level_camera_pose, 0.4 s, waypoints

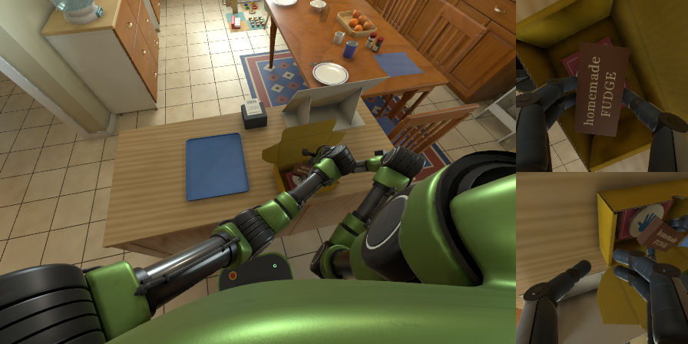R 373 671 389, -39 84 38, -91 -28 -31, 27, tips 0 -23 145, 12 22 146, -12 22 146. L 207 721 400, -26 96 8, 28 0 96, 49, tips 0 30 145, 12 -36 147, -12 -37 146. Base. Head -12 61. Camera 1640, 0 88 48, 100 0 0
R593668347461584538409472469027t500500500i500500500m500500500 L552680350474596508528500596049t500500500i500500500m500500500 B500500500 E500500

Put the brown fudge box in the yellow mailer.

R593668347462584538409472470027i500500499m500501500 L552693350474596508528500596034t500483495i500524494m500508499 E499500
